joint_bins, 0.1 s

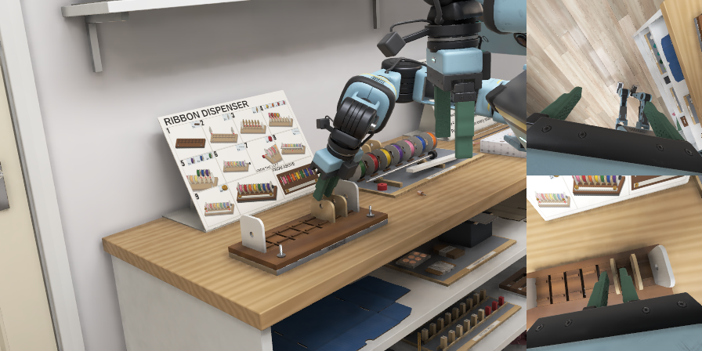R joints 137 36 -102 108 -107 96 114, 566 -222 89, 35 -36 -87, -70 -71 1, 20. L joints 18 132 48 108 137 -98 45, 393 284 319, 0 0 -100, 0 -100 0, 110. Torso joints 303. Base. Camera 581 1113 523, 8 -96 -28, -99 -6 -8

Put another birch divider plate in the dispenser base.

133 136 131 132 131 131 122 66 128 128 128 128 128 128 128 255 128 128 128 128
